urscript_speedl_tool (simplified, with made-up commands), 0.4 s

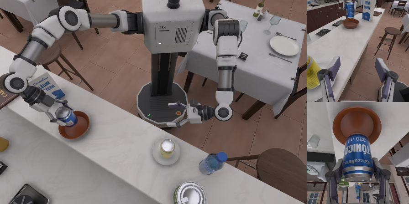R -357 686 320, 48 87 -14, 27 0 96, 61. L 76 708 335, -93 35 10, 11 0 99, 79. Camera 818, 1 87 49, 100 -1 0

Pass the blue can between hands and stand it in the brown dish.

right: speedl(in_tool([0.016, 0.001, 0.030, 0.00, 0.00, 0.00]), a=5)
right: rq_move(120)
left: speedl(in_tool([0.000, 0.000, 0.000, 0.00, 0.00, 0.00]), a=5)
left: rq_move(46)
